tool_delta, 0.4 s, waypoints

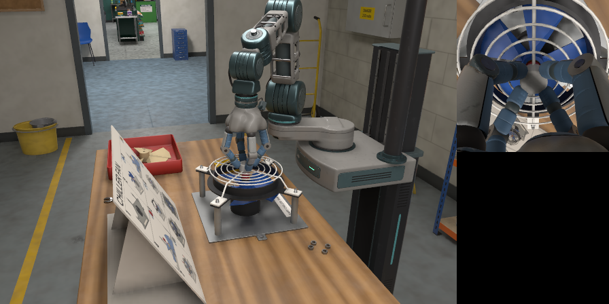R 44 444 1007, 0 100 0, 25 0 -97, 28, tips 0 -22 157, 24 0 157, 0 25 157, -23 0 157. Base. Camera 597, 0 38 92, 100 1 0

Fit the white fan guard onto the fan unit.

R500500499500500500514t500491500i508500501m500508500r492500501 B500500500
